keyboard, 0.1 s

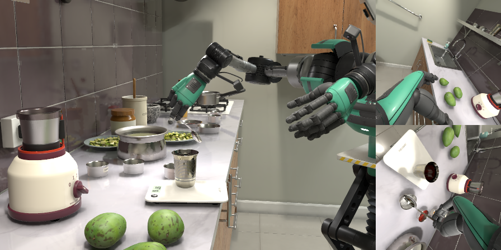R -34 215 1292, -45 69 57, -47 36 -81, 0, tips 15 40 124, 24 53 126, 7 52 125, -11 43 56, -22 42 51. L 217 141 872, -86 44 26, 21 -15 97, 96, tips 15 12 123, 21 -106 124, 4 -106 125, -13 -107 122, -28 -104 102. Camera 1318, 0 19 98, 100 0 0

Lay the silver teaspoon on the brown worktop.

R> a1 f13 w15 k2 e1 l3
